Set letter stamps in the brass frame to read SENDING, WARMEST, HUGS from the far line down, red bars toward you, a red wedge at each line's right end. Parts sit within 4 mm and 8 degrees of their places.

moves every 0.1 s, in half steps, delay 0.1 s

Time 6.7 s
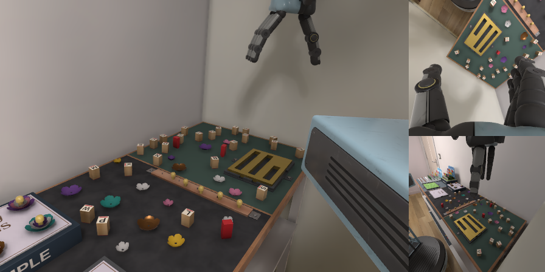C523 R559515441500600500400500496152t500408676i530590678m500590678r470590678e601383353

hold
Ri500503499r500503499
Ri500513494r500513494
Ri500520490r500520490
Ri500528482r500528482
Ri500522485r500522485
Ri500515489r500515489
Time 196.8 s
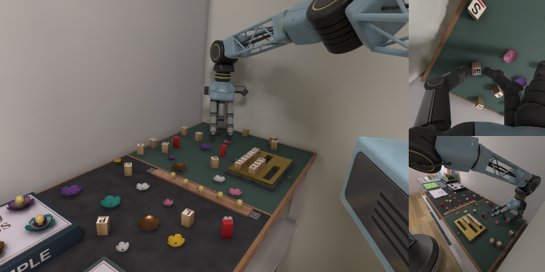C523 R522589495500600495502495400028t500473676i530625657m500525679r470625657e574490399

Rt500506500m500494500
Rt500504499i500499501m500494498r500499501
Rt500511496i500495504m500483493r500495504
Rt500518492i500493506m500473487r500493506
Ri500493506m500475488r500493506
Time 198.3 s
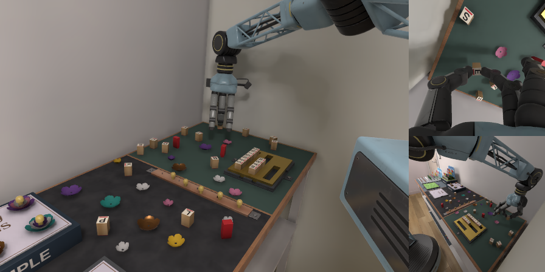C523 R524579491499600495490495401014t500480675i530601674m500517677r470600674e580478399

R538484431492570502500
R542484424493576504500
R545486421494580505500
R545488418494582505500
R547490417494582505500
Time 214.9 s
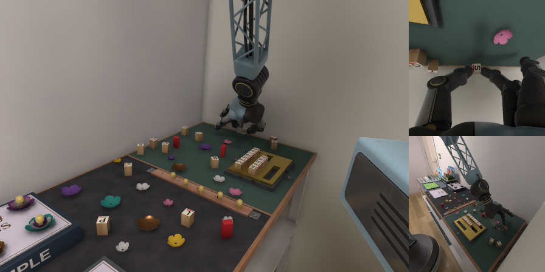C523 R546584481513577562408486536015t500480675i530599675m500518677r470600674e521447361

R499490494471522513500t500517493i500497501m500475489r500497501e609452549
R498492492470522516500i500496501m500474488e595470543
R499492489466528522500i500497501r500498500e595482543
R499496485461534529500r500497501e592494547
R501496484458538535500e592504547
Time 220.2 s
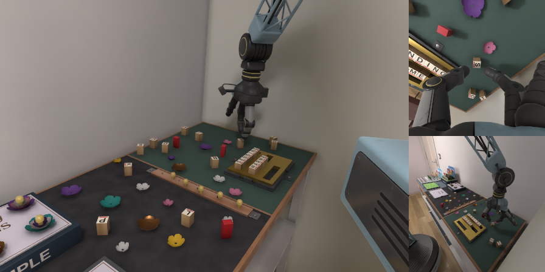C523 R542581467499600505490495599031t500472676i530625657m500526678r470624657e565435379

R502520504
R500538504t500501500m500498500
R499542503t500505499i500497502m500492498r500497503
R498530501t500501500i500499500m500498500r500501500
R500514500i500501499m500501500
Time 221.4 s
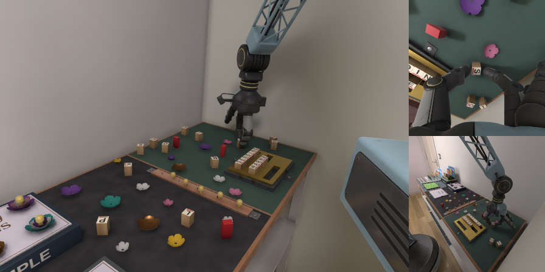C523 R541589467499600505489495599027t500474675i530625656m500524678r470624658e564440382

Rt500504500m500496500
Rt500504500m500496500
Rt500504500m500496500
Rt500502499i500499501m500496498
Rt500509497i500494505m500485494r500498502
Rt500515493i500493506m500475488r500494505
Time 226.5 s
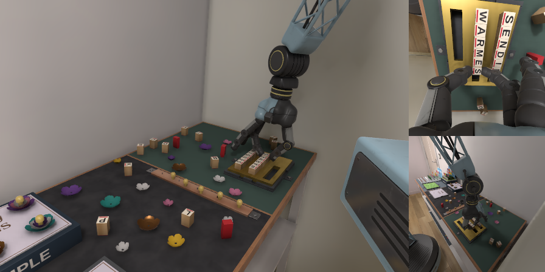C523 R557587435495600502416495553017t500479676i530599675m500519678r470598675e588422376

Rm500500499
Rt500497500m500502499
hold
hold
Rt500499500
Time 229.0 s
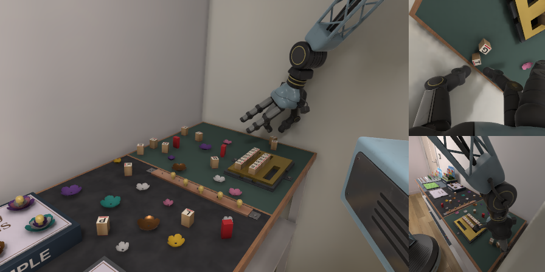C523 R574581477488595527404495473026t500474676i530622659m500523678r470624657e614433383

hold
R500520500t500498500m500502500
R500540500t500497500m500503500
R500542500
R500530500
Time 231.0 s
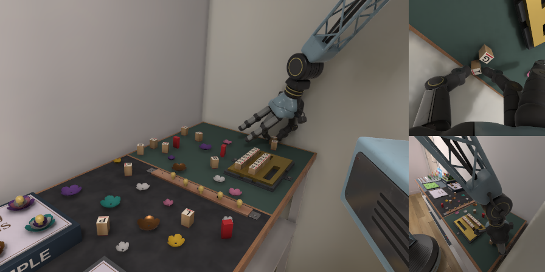C523 R573589477488595527404495473024t500475676i530621660m500522678r470624657e612438386

Rt500505500m500495500
Rt500501500m500498500
Rt500507497i500502498m500489495r500498501
Rt500513494i500498501m500478490r500495504
Rt500517492i500495504m500473487r500492506
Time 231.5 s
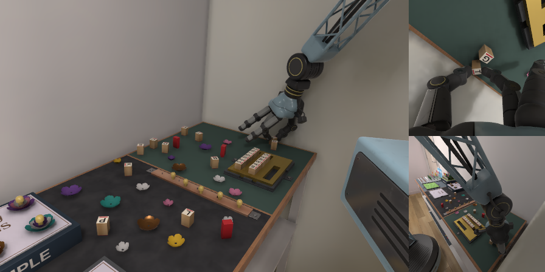C523 R573589477488595527404495473016t500479676i530620661m500518678r470623659e613438386

Rt500517493i500493505r500492506
Rt500517493i500495504m500473487r500492506
Ri500497502r500492505
Ri500499500r500492505
Rr500492505
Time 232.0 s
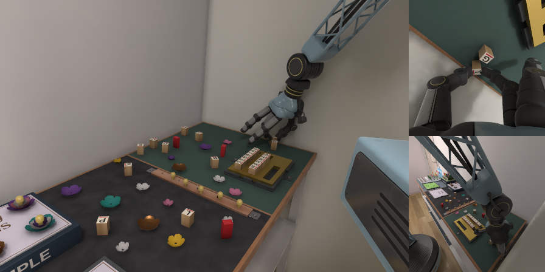C523 R573589477488595527404495473014t500480675i530608670m500518677r470611667e612438386

R500498500i500501499r500492505
R500486500r500492505
R499468498r500492504
R498448492499506503500r500492504
R493438481499516503500
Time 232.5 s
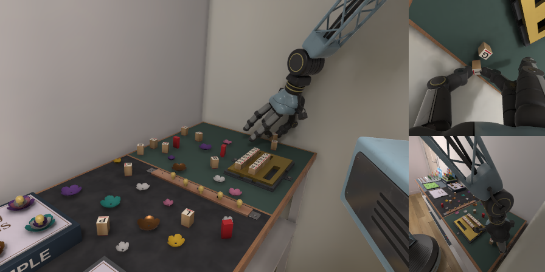C523 R573585477488595527404495474014t500480675i530603673m500518677r470600674e613436385

R484440456500538504500
R474454428499558507500
R472472420497560508500
R477488424497554508500
R481498429498552505500
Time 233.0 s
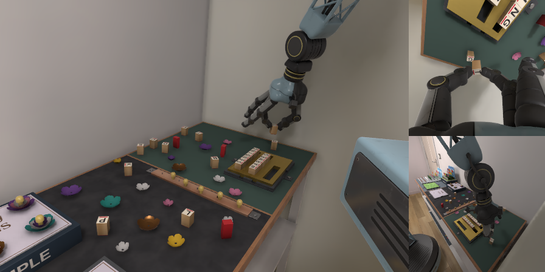C523 R568573462493595531402488515014t500480675i530603673m500518677r470596676e597418373

R478502428500552504500e406468458
R476504427501552506500e412474460
R479510430501548506500e410484461
R479516439501544506500
R484524456501532502500
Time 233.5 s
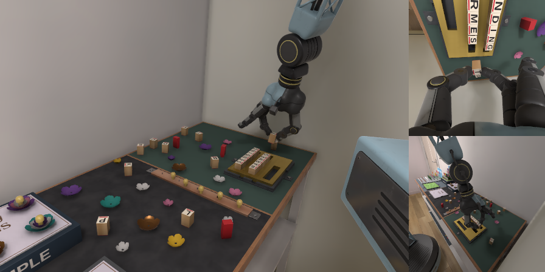C523 R562574443502594533420482557014t500480675i530603673m500518677r470596676e573410362

R494528480500514500500
R499524494
hold
hold
hold
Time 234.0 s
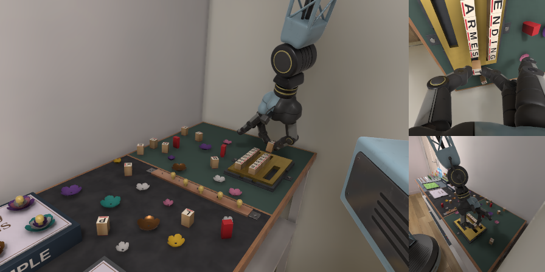C523 R561579439504594533427481565014t500480675i530603673m500518677r470596676e563412361

hold
R503518501501502502500
R503534501502502504500
R502532499
R500518500501500502500
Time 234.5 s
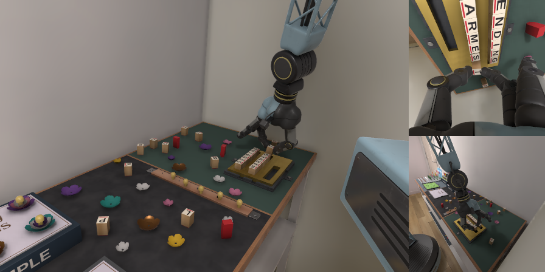C523 R561583439503594533427479566014t500480675i530603673m500518677r470596676e562415363

R503510496
R504508498499500498500
R498506501494500488500
R493506504487500480500
R489504501488500481500
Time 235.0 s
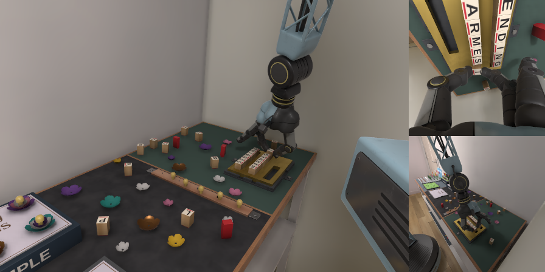C523 R561586439506595532427482566014t500481675i530603673m500518677r470596676e559417364

R493502499492500488500
R495500496
R496502497499500498500
R499504498
hold
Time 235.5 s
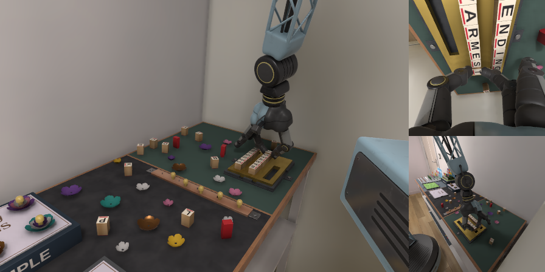C523 R560587439515595526426494567014t500481675i530603673m500518677r470596676e553420364

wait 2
Rt500508497i500503498m500486495
Rt500501500i500501500m500499500
Rt500499500m500501500
hold
Rt500499499m500500499
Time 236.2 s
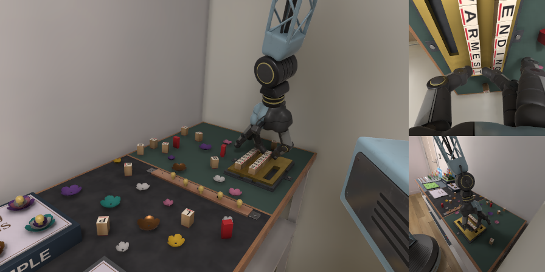C523 R560587439515595526426494567018t500479675i530603674m500520678r470596676e552420364

Rt500499500m500501500r500502499
Rt500497500i500503498m500503500r500505497
Rt500497500
Rm500503500r500504498
Rt500499500i500501500
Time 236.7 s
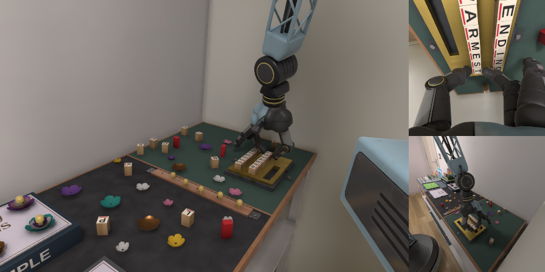C523 R560587439515595526426494567022t500476675i530605672m500521677r470600673e552420364

R500490500i500499501
R500472500i500501500
R486458507500492500500i500505496r500506497
R464456521497476499500t500499501i500512491r500513492
R439462538496456500500i500510493r500515490
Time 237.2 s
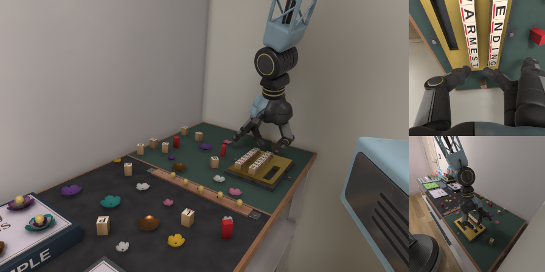C523 R558581440514595526423494563024t500476675i530606671m500523677r470604672e554417362

R417468557494440501500t500499501i500517487m500501501r500514490
R405472569494432501500t500499500i500513490r500511492
R401474574495428503500
R399472575493428504500i500504496r500505496
R402470576493428504500r500503497
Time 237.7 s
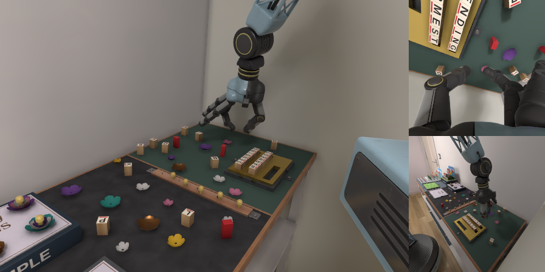C523 R534573456499597524401497510027t500474676i530622659m500524678r470622659e570419369

R400470577492428502500i500502498
R402474576494430501500
R408478570496436500500
R419484562496444500500
R425488555496448500500
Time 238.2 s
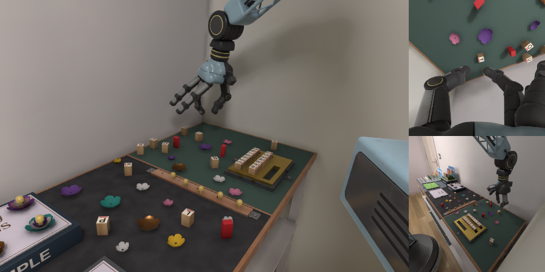C523 R508565476488598513414496450027t500474676i530625657m500524678r470624657e580439386

R433498548498454501500
R441514542500464500500
R446524539499468498500
R452534534499474498500
R470554520500484500500
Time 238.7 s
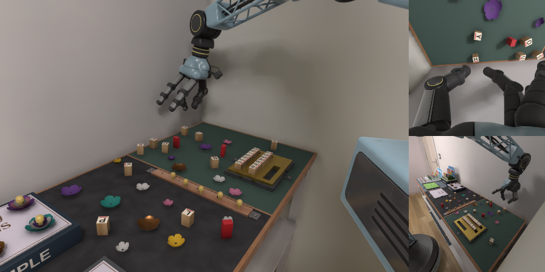C523 R492567488486599504438495421027t500474676i530625657m500524678r470624657e568465394

R486564507
R497556504
R498538501
R500516500
hold
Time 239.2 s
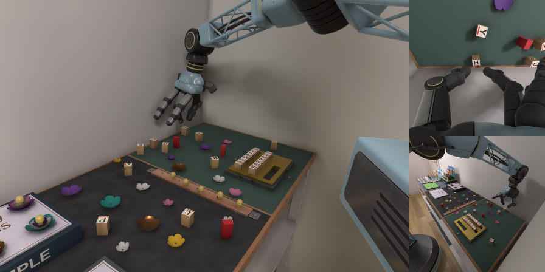C523 R489581490486599504442495419027t500474676i530625657m500524678r470624657e562481395

hold
hold
R499522498t500499500m500501500
R499542498
R499546498
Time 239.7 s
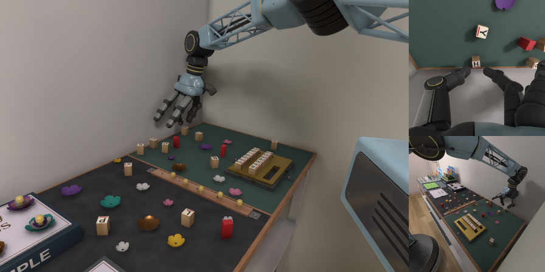C523 R489584489486599504442495419028t500474676i530625657m500525678r470624657e561482395

R500530500
R502516499
hold
hold
hold
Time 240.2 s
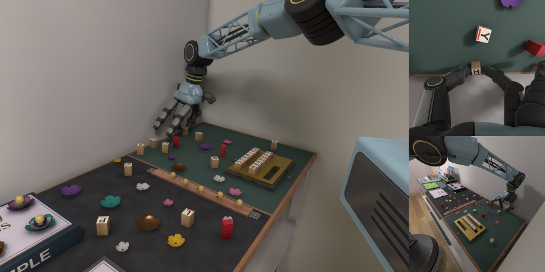C523 R489589490486599504442495419029t500473676i530625657m500525678r470624657e560486395

hold
Rt500501500m500498500
Rt500505500m500494500
hold
Rm500494500
Rt500505500m500495500
Rt500502500m500499499
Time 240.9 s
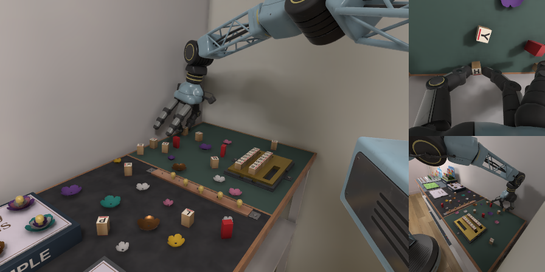C523 R489589490486599504442495419020t500477676i530625657m500520678r470624657e561486395

Rt500506498i500497503m500489496r500498502
Rt500513495i500493506m500479491r500496504
Rt500518492m500472487r500493506
Ri500492506r500492506
Rt500518492i500492506m500473487r500492506
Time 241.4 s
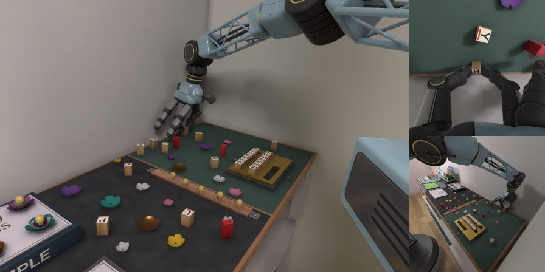C523 R489589490486599504442495419014t500479675i530619661m500517678r470621660e561486395

Rt500518493i500492506r500492506
Ri500492505m500472487r500492505
R500496500i500492505r500492505
R500482500i500492505r500492505
R504464498500502500500i500492505r500492505
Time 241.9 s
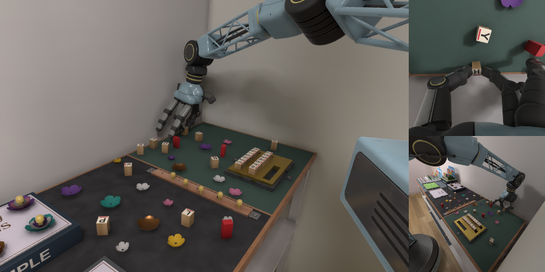C523 R489589490486599504442495419014t500480675i530608669m500517678r470609668e561486395

R517448489500512500500i500492504r500492505
R535442477500526500500r500491504
R551450467500546500500
R558466461498562501500i500496502r500495502
R561482457498570501500
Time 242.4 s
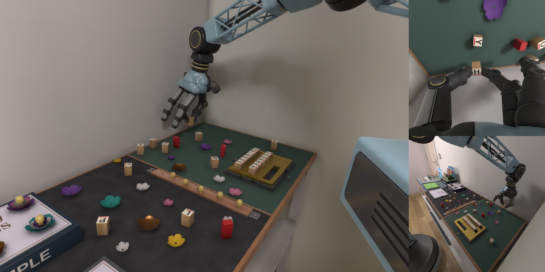C523 R496577485487599508427495432014t500480675i530598675m500517678r470596675e569466394

R563490456498574501500
R565502455497578499500
R568518453497580499500
R559538458499568498500
R538554474499540498500
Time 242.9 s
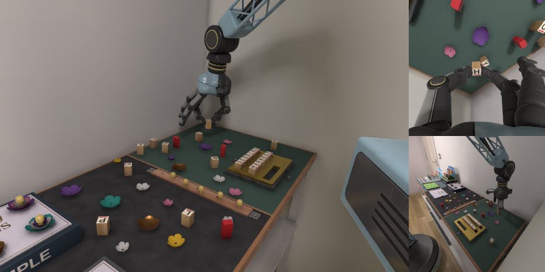C523 R513577474493599514400494495014t500480675i530595677m500517678r470595676e572443386

R514560488497518499500
R504552498
R500532500
hold
R500502500
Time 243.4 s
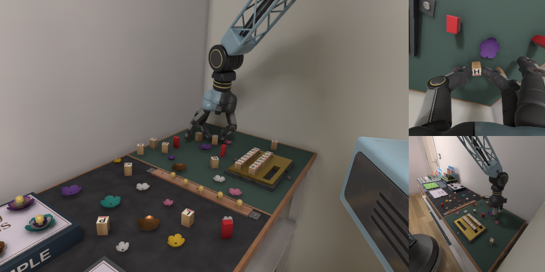C523 R518590470497599514401495515014t500480675i530595677m500517678r470595676e568446386

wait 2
Rt500510496m500484494
Rt500501500m500498500
Rt500499500m500501500
hold
Rt500499500
Rm500500499
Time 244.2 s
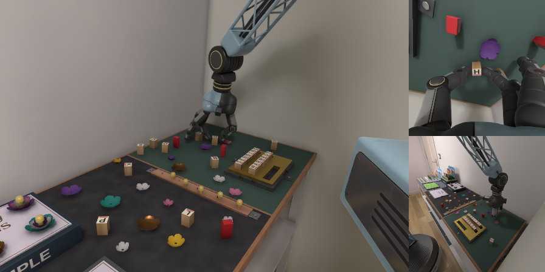C523 R518590470497599514401495515018t500478675i530595677m500519678r470595676e568446386

Rt500496500m500504500
Rt500494500i500515492m500507500r500514493
Rt500494500i500520488r500517491
Rt500497500i500521487m500503500r500521488
R500494500i500516489r500518488
R500486500t500501500i500512491r500513490
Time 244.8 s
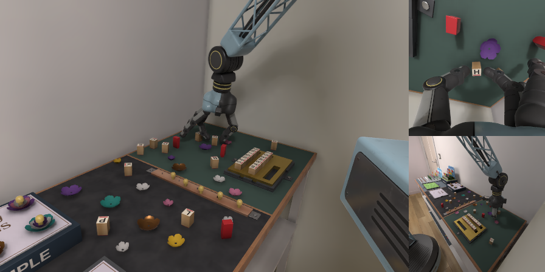C523 R518590470497599514401495515030t500472676i530614665m500525678r470614666e568446386

R500474500i500507494r500507494
R502462499r500504496
R502464499503484501500i500502498r500504496
R504480498505452502500i500505496r500504496
R504494500505428504500r500505496
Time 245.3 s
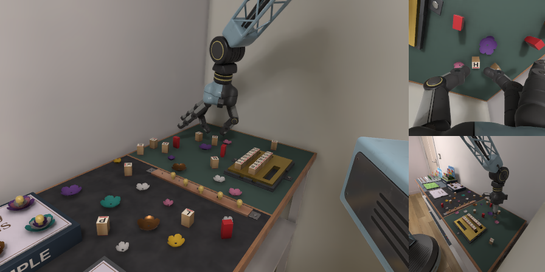C523 R518582470495599516400494506029t500473676i530621660m500525678r470621660e570441385

R505500502505420504500i500503497
R505500502505418506500
R502498499504420507500r500501499
R504498503502422508500
R504498503502424508500
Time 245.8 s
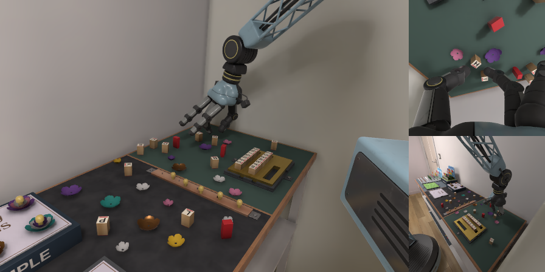C523 R518582470481598510423492436029t500473676i530625657m500525678r470625656e591446390

R503500501500426509500
R503498501499426507500
R502500504499428507500
R501500502498454505500
R500500500499484503500
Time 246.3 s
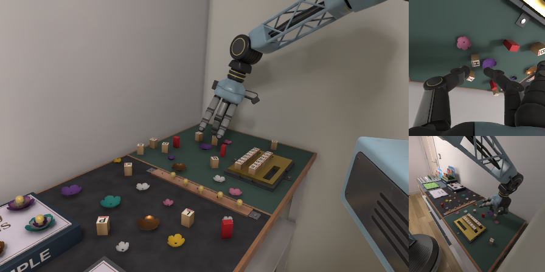C523 R519582470473596494480489403029t500473676i530625657m500525678r470625657e606462396

R499500498500498500500
hold
R500502500
R500516500
R499532498
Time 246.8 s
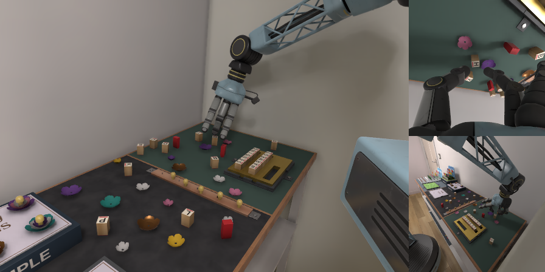C523 R519582470473596493483488402029t500473676i530625657m500525678r470625657e607465397

R499538498
R500530500
R502516499
R500506500
hold
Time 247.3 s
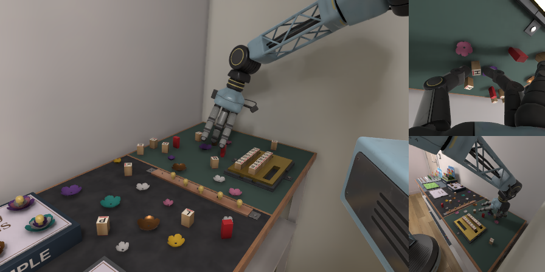C523 R519589470473596493483488402029t500473676i530625657m500525678r470625657e606469398

hold
Rt500501500m500499500
Rt500504500m500496500
hold
Rt500504500m500496500
Rt500504500m500496500
Rt500504500m500496500
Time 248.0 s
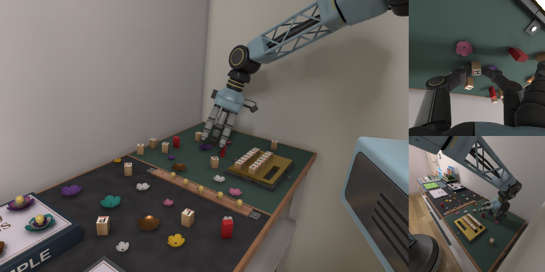C523 R519589470473596493483488402021t500477675i530625657m500521678r470625657e606469398

Rt500504500m500496500
Rt500502499i500499501m500496498r500499501
Rt500509497i500494505m500485494r500495504
Rt500515493i500493506m500475488r500493506
Rt500517493i500492506m500474488r500493506
